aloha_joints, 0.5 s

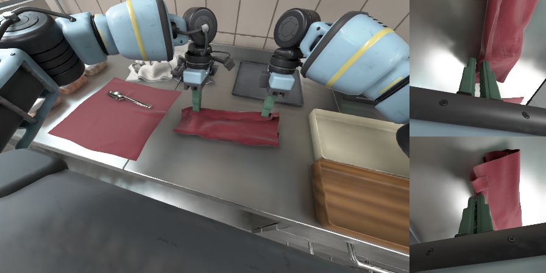R joints 119 9 -84 60 99 -105 -42, 566 -59 60, -25 -1 -97, -96 -9 25, 2. L joints 126 28 -95 82 -71 96 -32, 530 153 57, -25 -2 -97, -96 -7 25, 8. Torso joints 379. Base. Head 17 54. Camera 194 22 391, 56 17 -81, 30 -95 0
[2.194, 0.497, -1.667, 1.428, -1.246, 1.683, -0.565, 0.08, 2.085, 0.162, -1.470, 1.055, 1.721, -1.827, -0.736, 0.02, 0.379, 0.000, 0.000, 0.000, 0.302, 0.949]

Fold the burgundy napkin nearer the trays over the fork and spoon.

[2.130, 0.420, -1.680, 1.234, -1.234, 1.717, -0.680, 0.06, 2.041, 0.030, -1.493, 0.749, 1.697, -1.853, -0.911, 0.01, 0.379, 0.000, 0.000, 0.000, 0.302, 0.949]
